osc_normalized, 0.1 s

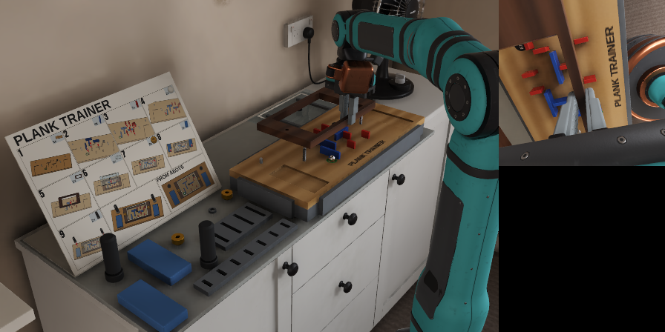R 559 -105 141, 0 1 -100, -91 -41 0, 12. Camera -563 661 792, 79 -35 -50, -42 -91 -3

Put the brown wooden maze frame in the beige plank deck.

[-0.027, -0.036, -0.052, 0.000, 0.000, 0.000, 0.99]
